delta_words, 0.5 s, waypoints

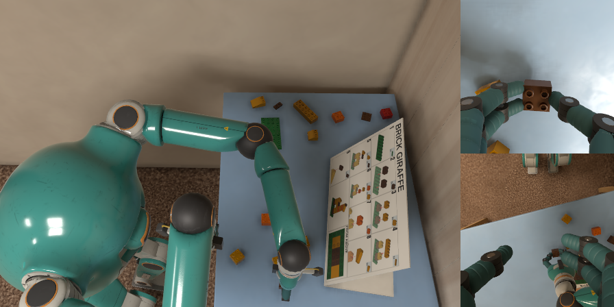R -73 898 282, 0 100 0, 22 0 97, 55, tips 0 -37 145, 12 35 146, -12 35 146. L 128 1204 310, 0 100 1, -11 1 -99, 25, tips 0 21 145, 12 -21 146, -12 -21 146. Base. Camera 1253, -2 86 51, 100 2 0

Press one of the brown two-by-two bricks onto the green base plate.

R right 0 open 1t500499500i500500500m500500500 L left 9 up 21 away 180 ccw 32 close 15t500471485i500523491m500523491 B500500500
